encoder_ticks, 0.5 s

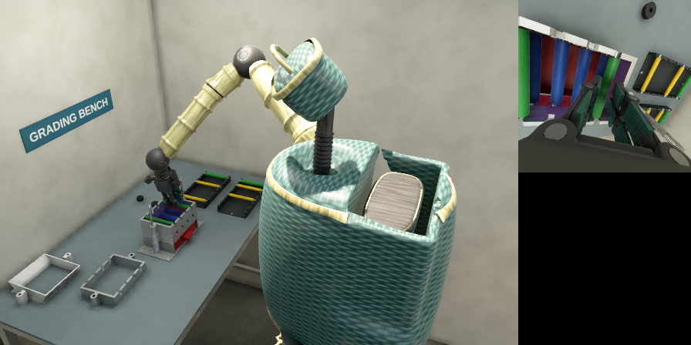R joints 125 29 31 107 102 60 56, 727 -266 144, 2 -30 -95, 5 -95 30, 22. Torso joints 700. Base. Camera -201 869 1084, 38 -78 -50, -90 -43 -1
3467,2374,2396,3261,3208,2736,2689,22,700,0,0,2048

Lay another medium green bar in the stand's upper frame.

3451,2413,2416,3151,3259,2760,2548,27,700,0,0,2048
